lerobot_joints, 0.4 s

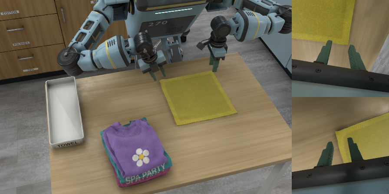R joints 94 46 -63 136 82 -87 84, 365 -110 835, 0 35 -94, -1 94 35, 34. L joints 117 43 -86 138 -96 93 -2, 360 149 835, 7 -1 -100, -99 11 -7, 40. Torso joints 317. Base. Camera 1327 -414 1828, -64 16 -75, 24 97 1
{"right_j1.pos": 94.3, "right_j2.pos": 45.8, "right_j3.pos": -63.0, "right_j4.pos": 136.2, "right_j5.pos": 82.1, "right_j6.pos": -87.4, "right_j7.pos": 83.8, "right_grip.pos": 31, "left_j1.pos": 117.5, "left_j2.pos": 43.4, "left_j3.pos": -85.8, "left_j4.pos": 138.1, "left_j5.pos": -96.3, "left_j6.pos": 93.1, "left_j7.pos": -1.9, "left_grip.pos": 36, "t1.pos": 316.5, "forward.pos": 0.0, "left.pos": 0.0, "turn_left.pos": 0.0}

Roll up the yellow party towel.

{"right_j1.pos": 96.7, "right_j2.pos": 43.1, "right_j3.pos": -64.3, "right_j4.pos": 131.7, "right_j5.pos": 82.1, "right_j6.pos": -91.0, "right_j7.pos": 82.6, "right_grip.pos": 34, "left_j1.pos": 117.7, "left_j2.pos": 44.6, "left_j3.pos": -85.8, "left_j4.pos": 135.2, "left_j5.pos": -95.8, "left_j6.pos": 91.6, "left_j7.pos": -22.0, "left_grip.pos": 40, "t1.pos": 316.6, "forward.pos": 0.0, "left.pos": -0.1, "turn_left.pos": 0.0}
